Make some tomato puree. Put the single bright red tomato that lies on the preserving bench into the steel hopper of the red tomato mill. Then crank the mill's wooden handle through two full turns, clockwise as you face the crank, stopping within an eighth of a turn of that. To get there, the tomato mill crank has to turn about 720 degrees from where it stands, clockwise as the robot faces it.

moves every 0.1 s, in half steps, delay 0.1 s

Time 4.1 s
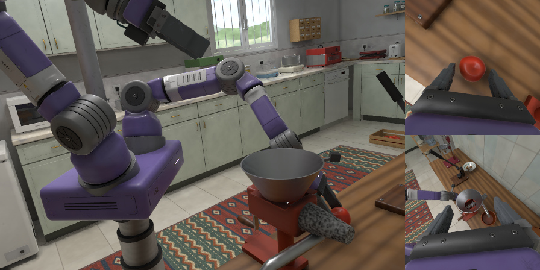C516 R498497379577563506510497401094e385458408 L575616423546585473450500414077e520520490

L509514495499500498494
hold
L498500501500500500494
hold
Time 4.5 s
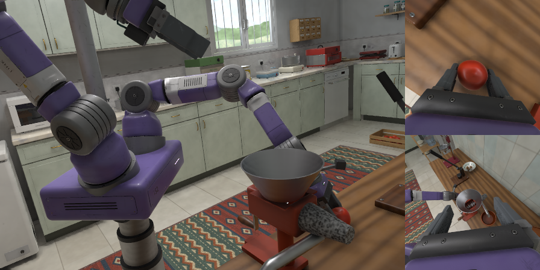C516 R498497379577563506510497401094e385458408 L578620421546584473450500414065e520524488

L500500500500500500494
hold
hold
L500500500500500500494
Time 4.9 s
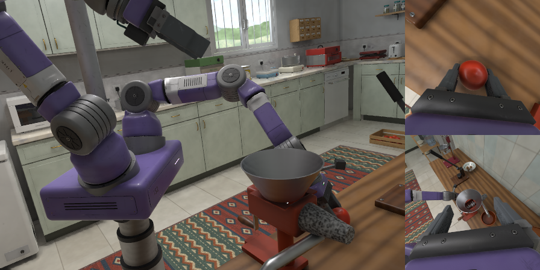C516 R498497379577563506510497401094e385458408 L577620421546585473450500414058e520524488

hold
L500500500500500500504
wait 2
L500480500500502500504
L499456498500504500500
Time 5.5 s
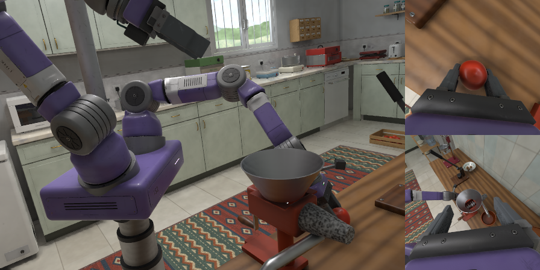C516 R498497379577563506510497401094e385458408 L577620421546585473450500414056e520524488

L497428497501504502500
L493408495503506503500
L489398493503508503500
L488396492501510502500
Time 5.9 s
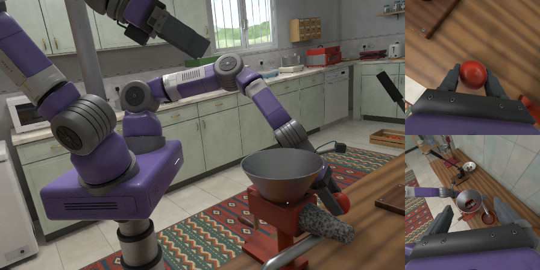C516 R499497379577563506510497401094e385458408 L577605421544585472447500415055e519514491

L487394490501510502500
L487394490503508503500
L487394490503508503500
L487394490501510504500
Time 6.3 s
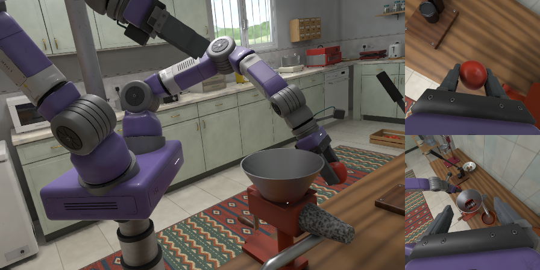C516 R499497379577563506510497401094e385458408 L574582419541586470441501419055e516500496

L484396487501510504500
L479398484501508502500
L465406474501510502500
L452414465503512503500
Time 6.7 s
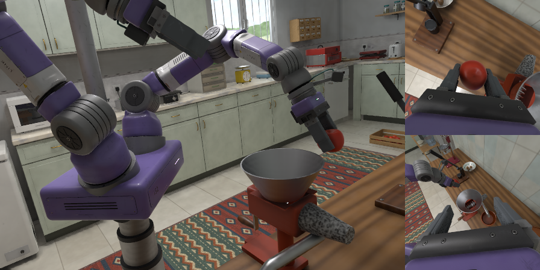C516 R499497379577563506510497401094e385458408 L570559417537587469435500424055e512491498

L438434455503512503500
L425454446503510503500
L415478441503510503500
L413494440503510503500
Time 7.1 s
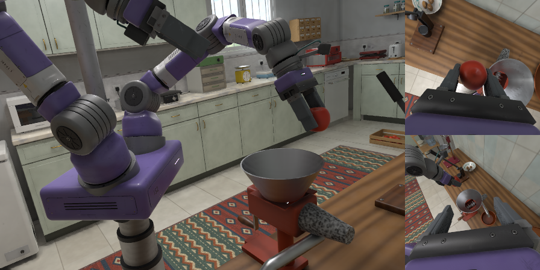C516 R499497379577563506510497401094e385458408 L556544407533589467429500430055e507484495

L417506442501508502500
L423510447501508502504
L441508458501506502500
L460504471501504502500
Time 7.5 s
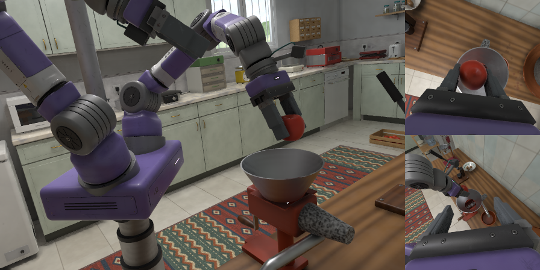C516 R498497379577563506510497401094e385458408 L538544394529590467424500435055e504481486

L480502486
hold
L500500500
hold
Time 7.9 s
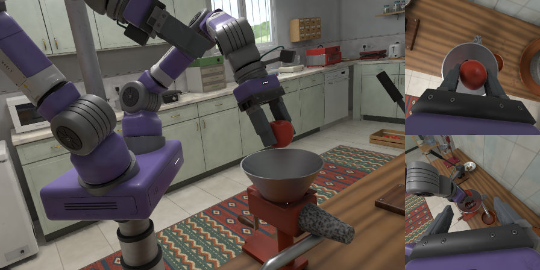C516 R498497379577563506510497401094e385458408 L532545390528590467423500436055e503481483

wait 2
L500518500
L500538500
L500554500
L500564503
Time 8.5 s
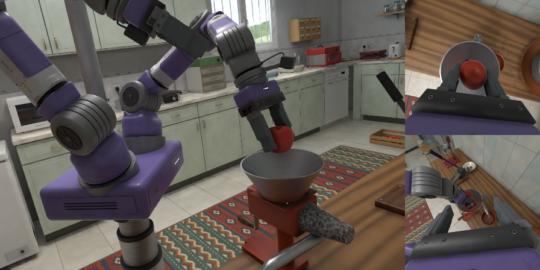C516 R498497379577563506510497401094e385458408 L532549390528590467423500436055e504482482

L500568503e517528496
L500566500
L500556500
L500540500500500500515
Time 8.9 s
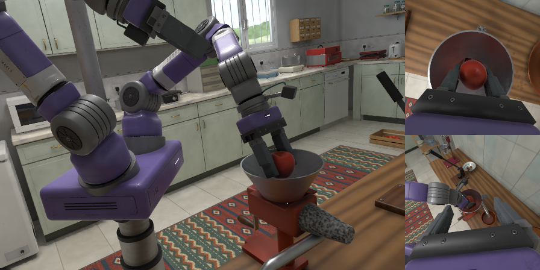C516 R499497379577563506510497401094e385458408 L533564390528590467423500436055e507488481

L500520500
hold
hold
hold
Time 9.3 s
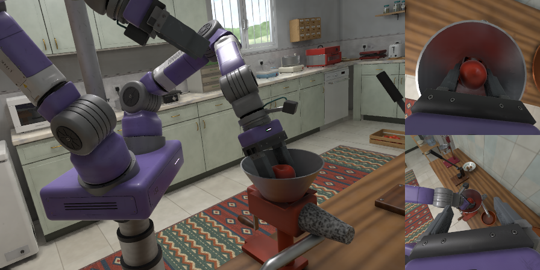C516 R498497379577563506510497401094e385458408 L532570390528590467423500436058e508490480

hold
hold
hold
hold
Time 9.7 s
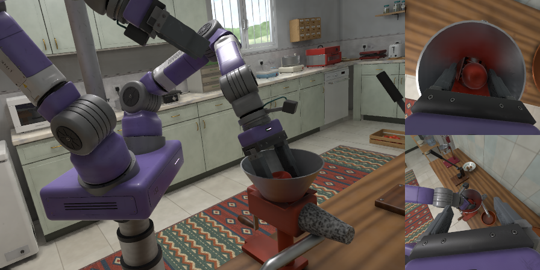C516 R498497379577563506510497401094e385458408 L532569390528590466423500436070e508490480

hold
hold
L498498501
L497484505
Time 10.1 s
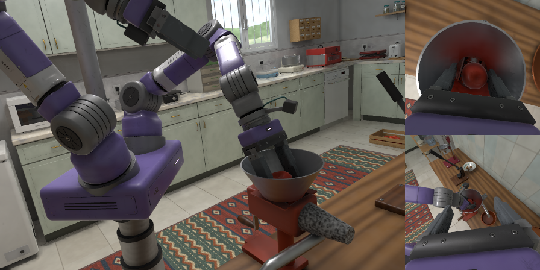C516 R498497379577563506510497401094e385458408 L533569390528590467423500436070e508490480

L493464511
L489438518
L484422524
L474420538500502500500
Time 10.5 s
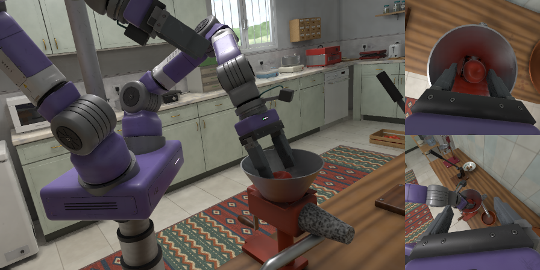C516 R499497379577563506510497401094e385458408 L531561393528590466423500436070e506485483

L464432554499502498497
L455456567499502496500
L448480578500504494500
L445504581500504494496
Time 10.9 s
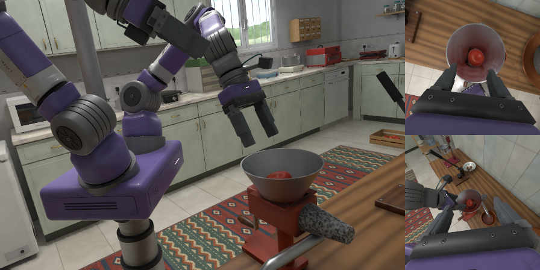C516 R499497379577563506510497401094e385458408 L524547404530589465422501437069e499473496

L449528575500504494496
L458556559500504494500
L471580540500504494500e507506502
L483594520499504496500e534528481
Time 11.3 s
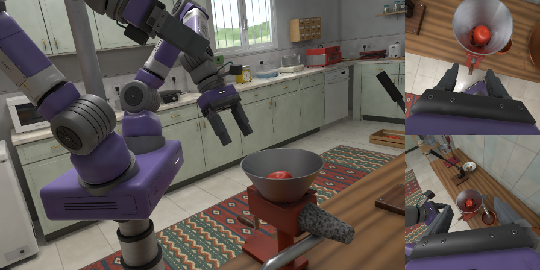C516 R498497379577563506510497401094e385458408 L513553420533587464421505439063e491465507

L492600509499504496497e552546469
L494600502500504494500e563564462
L496600501499504493500e567578464
L496600501498504494500e564588467
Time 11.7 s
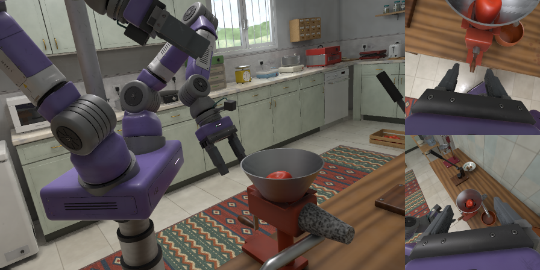C516 R499497379577563506510497401094e385458408 L510574423535586463419508442060e501475501

L497598500499504496497e558596469
L503598495500502494500
L509594489498502494500
L514580483
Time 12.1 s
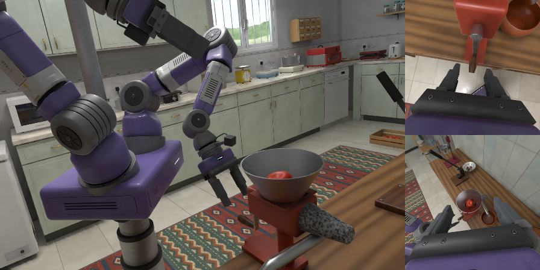C516 R499497379577563506510497401094e385458408 L510597423538584461418511444057e514496493

L522562479
L520546480
L515532484502502499500
L508516491
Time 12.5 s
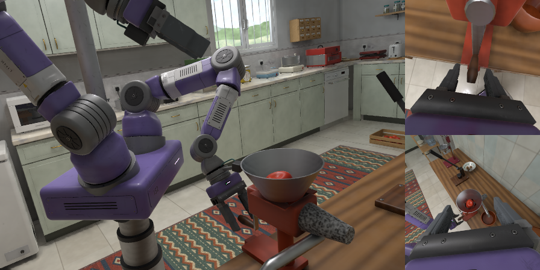C516 R499497379577563506510497401094e385458408 L514611418539583460418512444057e518511489

L502504499500500500500
hold
L500500500500500500460
hold
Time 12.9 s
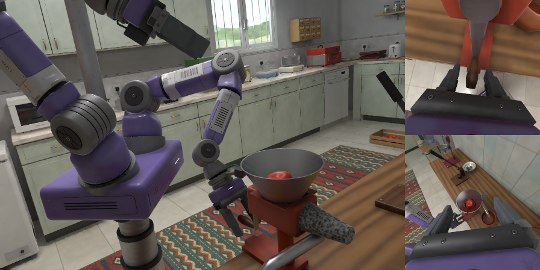C516 R498497379577563506510497401094e385458408 L515613417539583460418512445057e519513487

hold
hold
hold
hold
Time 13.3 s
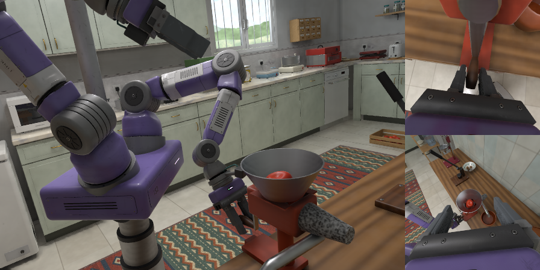C516 R498497379577563506510497401094e385458408 L515614417539583460418512445024e519513487

hold
hold
L515500511502498499500
L532498522503498495500
L548492532505500490500
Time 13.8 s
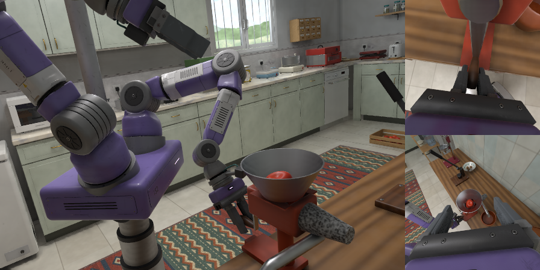C516 R498497379577563506510497401094e385458408 L516614418540583461418513445024e519512488

L558482540505500490504
L562468542506500492500
L562454542508500491500
L555442537508500491500
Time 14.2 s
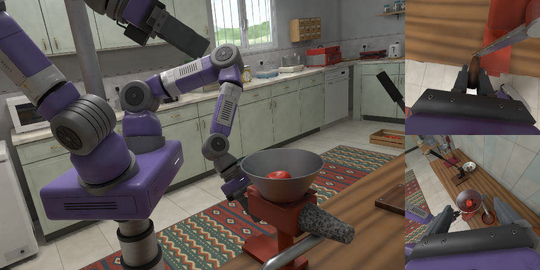C516 R498497379577563506510497401094e385458408 L527609426546582464419522445024e518506494

L546432529505498493500
L534424521503498497500
L523416515503500497500
L510414505500500500500
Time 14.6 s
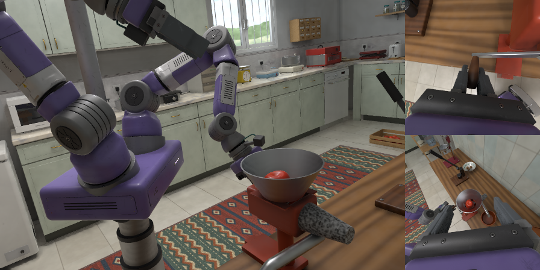C516 R498497379577563506510497401094e385458408 L536595432550580468420528447024e512491499

L497416497498498501490
L484418487497500505504
L473422478495500507490
L463430471494498508493
